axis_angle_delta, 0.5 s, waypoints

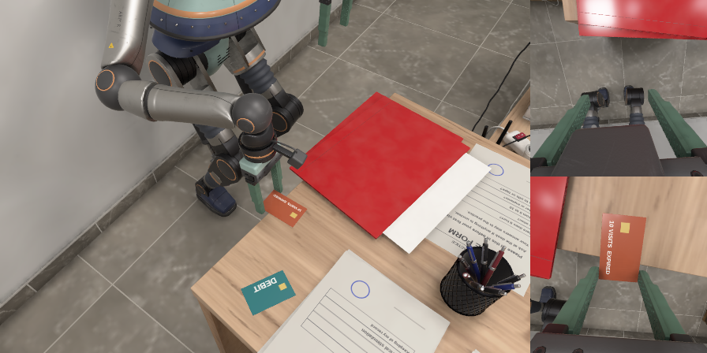R 473 -394 782, 13 0 -99, 1 -100 0, 54. L 407 -61 970, 0 0 -100, 0 -100 0, 80. Camera 771 -778 1499, -37 47 -80, 80 60 -3

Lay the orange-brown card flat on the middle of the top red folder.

right position: 0.9 1.7 2.8; rotation: -0.13 0.34 -0.93 1.4; gripper: 5.2
left position: 0.0 0.0 0.0
